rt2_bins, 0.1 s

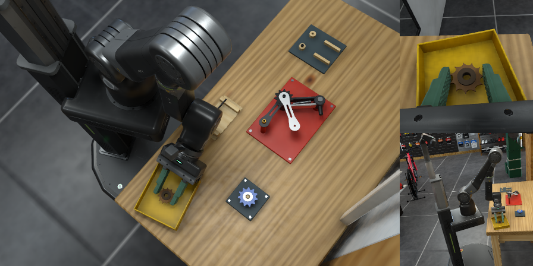R 250 -282 24, -27 -79 -56, -95 32 0, 42. Camera 494 -456 1109, -18 31 -94, 96 28 -9

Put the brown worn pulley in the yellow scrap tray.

0 128 128 128 128 128 128 130
